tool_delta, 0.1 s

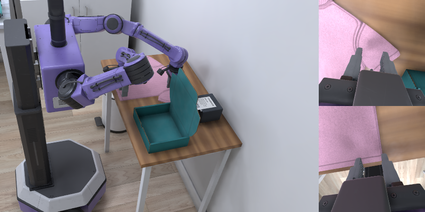R -38 1107 1294, 0 100 0, 33 0 -94, 40. L 204 1105 1346, 0 100 0, 34 0 -94, 40. Base. Camera 1151, 9 67 73, 99 -13 0

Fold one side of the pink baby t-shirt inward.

R499497513500500500500 L500509516500500500500 B500500500
